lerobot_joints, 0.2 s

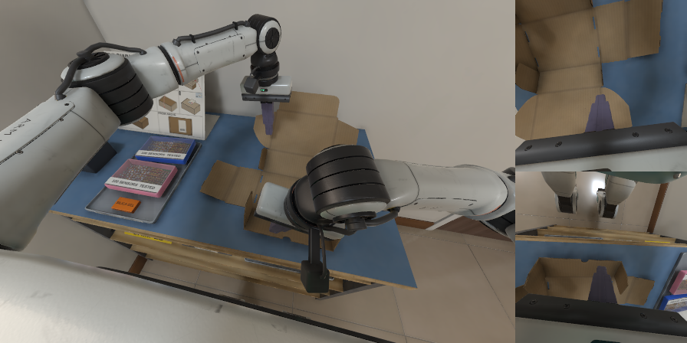R joints 75 19 -77 132 -110 97 -69, 306 9 95, 18 21 -96, 4 98 22, 0. L joints 93 12 -86 55 90 -88 41, 615 76 130, 10 -9 -99, 4 100 -9, 0. Torso joints 314. Base. Head 12 50. Camera 145 16 479, 63 13 -77, 21 -98 0
{"right_j1.pos": 74.8, "right_j2.pos": 19.0, "right_j3.pos": -76.8, "right_j4.pos": 131.6, "right_j5.pos": -109.8, "right_j6.pos": 97.4, "right_j7.pos": -69.3, "right_grip.pos": 0, "left_j1.pos": 93.0, "left_j2.pos": 12.2, "left_j3.pos": -85.7, "left_j4.pos": 54.7, "left_j5.pos": 89.7, "left_j6.pos": -88.1, "left_j7.pos": 40.6, "left_grip.pos": 0, "t1.pos": 314.5, "forward.pos": 0.0, "left.pos": 0.0, "turn_left.pos": 0.0, "pan.pos": 12.0, "tilt.pos": 50.1}

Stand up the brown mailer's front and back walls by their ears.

{"right_j1.pos": 74.4, "right_j2.pos": 11.4, "right_j3.pos": -81.7, "right_j4.pos": 129.4, "right_j5.pos": -117.7, "right_j6.pos": 97.3, "right_j7.pos": -63.7, "right_grip.pos": 0, "left_j1.pos": 92.0, "left_j2.pos": 12.9, "left_j3.pos": -85.9, "left_j4.pos": 55.7, "left_j5.pos": 88.9, "left_j6.pos": -86.9, "left_j7.pos": 40.9, "left_grip.pos": 0, "t1.pos": 314.5, "forward.pos": 0.0, "left.pos": 0.0, "turn_left.pos": 0.0, "pan.pos": 12.0, "tilt.pos": 50.0}
